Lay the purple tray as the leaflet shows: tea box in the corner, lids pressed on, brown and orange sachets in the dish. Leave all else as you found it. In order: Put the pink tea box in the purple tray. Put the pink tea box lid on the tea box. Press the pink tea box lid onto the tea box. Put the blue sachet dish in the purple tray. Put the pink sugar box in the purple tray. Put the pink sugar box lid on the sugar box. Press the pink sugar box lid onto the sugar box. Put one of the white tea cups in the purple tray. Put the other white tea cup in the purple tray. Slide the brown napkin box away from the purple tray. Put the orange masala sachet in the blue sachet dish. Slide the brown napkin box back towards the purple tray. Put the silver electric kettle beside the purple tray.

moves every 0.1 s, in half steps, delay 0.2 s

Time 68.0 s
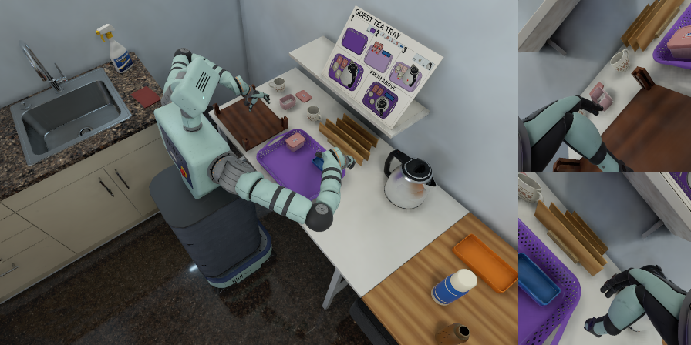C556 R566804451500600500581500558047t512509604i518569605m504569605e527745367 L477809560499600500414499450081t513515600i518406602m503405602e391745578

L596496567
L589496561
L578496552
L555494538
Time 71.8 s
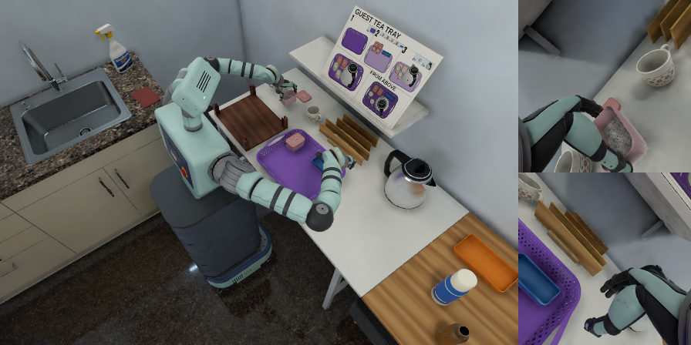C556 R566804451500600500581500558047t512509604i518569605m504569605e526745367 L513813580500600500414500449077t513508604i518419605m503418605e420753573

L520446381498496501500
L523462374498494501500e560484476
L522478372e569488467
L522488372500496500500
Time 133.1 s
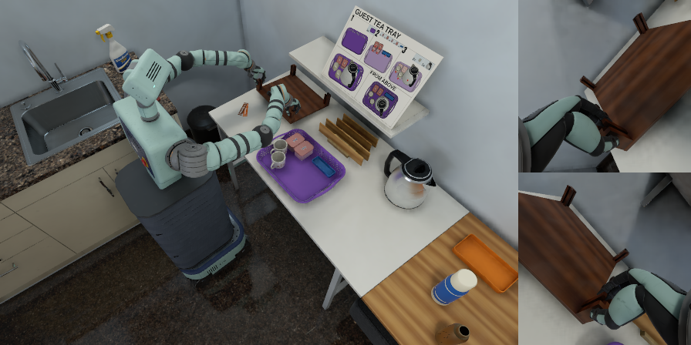C556 R516813548493600495583509555018t513524604i518554605m503555605e480759465 L475813610493600495417491445018t513476604i519446605m504445605e389749579

hold
R496502495501500498500 L496500495501500498500
R494508493503500495500 L496506493503500495500
R494514493505500494500 L493510492505500494500
R493518492506500492500 L493514492506500492500e493504504
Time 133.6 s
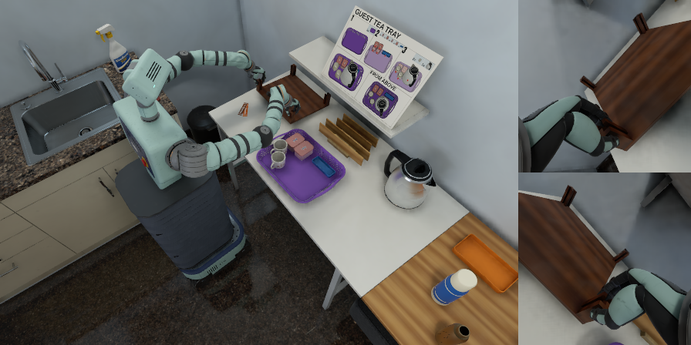C556 R516814548494600496583507555018t513524604i518554605m503555605e480759464 L474814610494600496417493445018t513476604i519446605m504445605e389749579

R491514492506500492500 L493514492506500492500
R494510493505500494500 L494508493505500494500
R496504495 L496502493
R497500497
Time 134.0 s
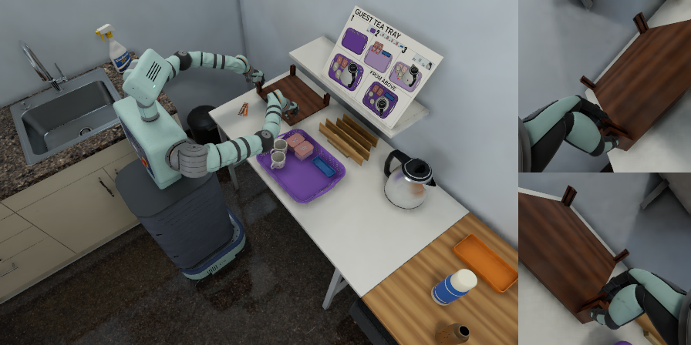C556 R515818547499600499583501555018t513524604i518554605m503555605e481763461 L474818609499600500417499445018t513476604i519446605m504445605e386749581

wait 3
Rt502515496i499491498m501494498 L499496496t502485496i499510497m500506498
Rt500501500i500499500m500499500 Lt500499500i500501500m500501500
Rt500499500i500501500m500501500 Lt500501500i500499500m500499500
Rt500499500i500501500m500502500 Lt500501500i500498500m500498500
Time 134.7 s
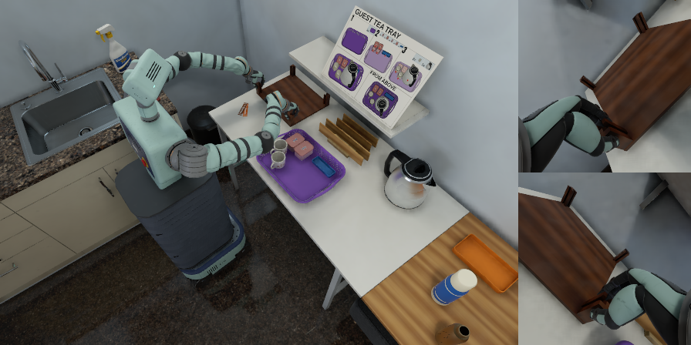C556 R514819547500600500583500556019t513523604i517555606m504555605e481764461 L473819609500600500417500444019t513477605i518446605m503445606e385750581

Rt500499500i500502500m500502500 Lt500501500i500498500m500498500
Rt500498500i500503500m500503500 Lt500502500i500497500m500497500
Rt500492500i500509500m500508500 Lt501508500i500492500m500492500
Rt500488500i500511500m500511500 Lt500512500i500487500m500488500
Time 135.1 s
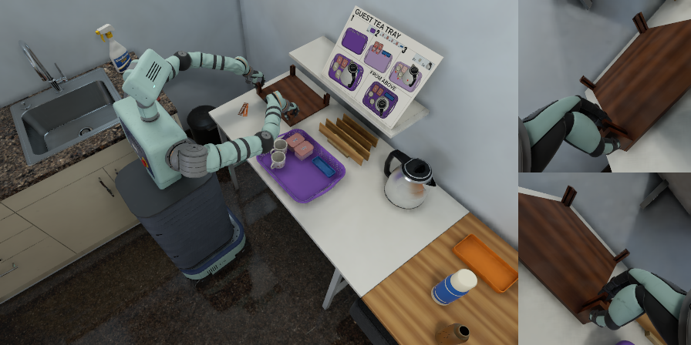C556 R514819547500600500583500556024t513521605i517557606m503557606e481764461 L473819609500600500417500444024t512479605i519443605m503443606e385750581

Rt500491500 Lt500515500i499484500m500485500
Lt500512500m500488500
Lm500493499
hold
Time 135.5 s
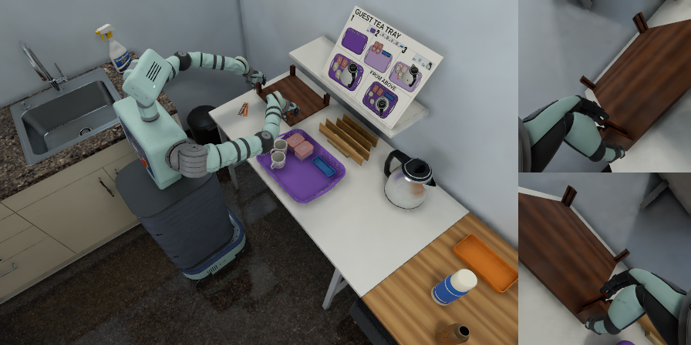C556 R514819547500600500583500556044t512511605i517568606m503568606e481764461 L473819609500600500417500444051t513492605i518428606m503429606e385750581

R499486496 L497488497
R499468496 L497472497
R494450493e513476496 L496458495
R486436489e519470488 L495446489500502500500
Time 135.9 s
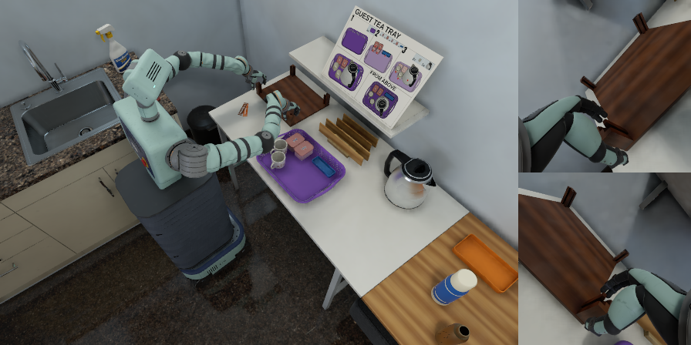C556 R514817547500600500583500556046t512510605i517568606m503569606e481763461 L473818609500600500417500445060t513497605i518425606m503424605e385750581

R465432475 L482452474500516500500
R439434458 L464474448500536500500
R434446455 L446496424500554500500
R450462465 L433514410498566501500
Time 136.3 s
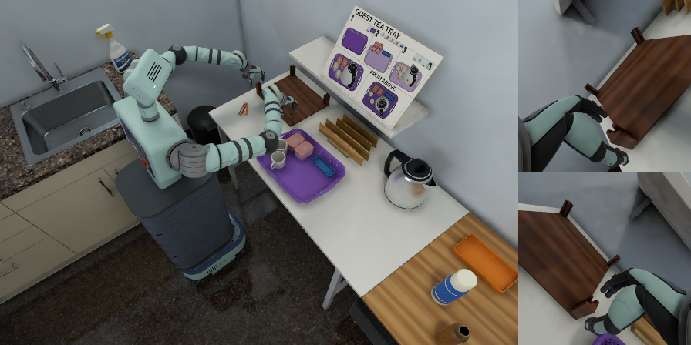C556 R509804544500600500583500556046t512510605i517568606m503569606e486758456 L471809605500600500412500452060t513498605i518425606m503424605e381744584

R468478478 L435528411498570501500
L443540423498566501500e462518507
L457540440498554501500
L471530459498536501500
